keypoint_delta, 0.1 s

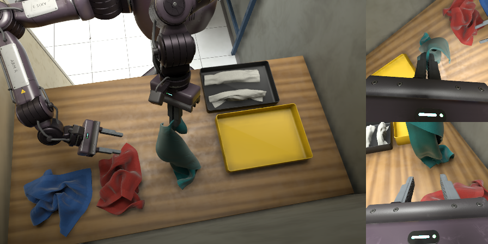R -195 841 213, 87 49 -4, -3 -4 -100, 50. L 0 617 219, 1 91 -42, -86 21 46, 3. Base. Camera 1012, 3 94 33, 100 -3 0

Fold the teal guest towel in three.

R499501501501499499501499499 L500500500504498498496500502 B500500500
